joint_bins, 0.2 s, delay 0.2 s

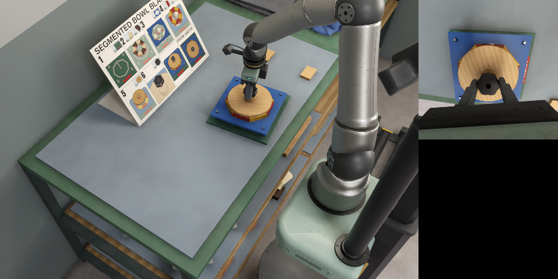R joints 50 19 31 121 -13 43 154, 423 -163 116, 1 1 -100, 26 -97 0, 44. Torso joints 496. Camera -18 739 1162, 34 -50 -80, -84 -55 -1

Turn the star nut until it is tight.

128 128 128 128 128 128 128 147 128
